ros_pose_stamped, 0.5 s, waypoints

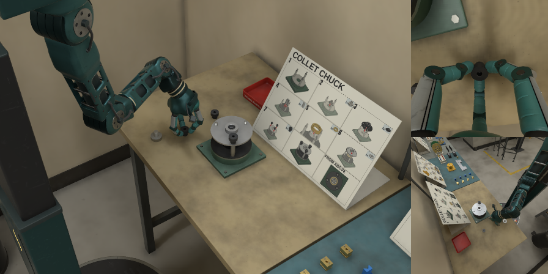R 430 94 872, 0 0 -100, -69 72 0, 21, tips 0 -19 152, 16 10 152, -16 9 152. Base. Camera -266 -998 2101, 41 58 -70, 81 -59 -1
pose: {position: {x: 0.4299, y: 0.0939, z: 0.8722}, orientation: {x: -0.375, y: 0.927, z: 0.000, w: 0.001}}
gripper: {position: 0.0210}
thumb: {thumb_x: 0.0000, thumb_y: -0.0193, thumb_z: 0.1521}
index: {index_x: 0.0165, index_y: 0.0095, index_z: 0.1524}
middle: {middle_x: -0.0156, middle_y: 0.0090, middle_z: 0.1524}
base: {forward: 0.0000, left: 0.0000, turn_left: 0.000}

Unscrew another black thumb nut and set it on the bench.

pose: {position: {x: 0.4299, y: 0.0939, z: 0.8645}, orientation: {x: -0.375, y: 0.927, z: 0.000, w: 0.001}}
gripper: {position: 0.0220}
thumb: {thumb_x: 0.0000, thumb_y: -0.0207, thumb_z: 0.1522}
index: {index_x: 0.0176, index_y: 0.0096, index_z: 0.1524}
middle: {middle_x: -0.0166, middle_y: 0.0090, middle_z: 0.1522}
base: {forward: 0.0001, left: 0.0000, turn_left: 0.000}
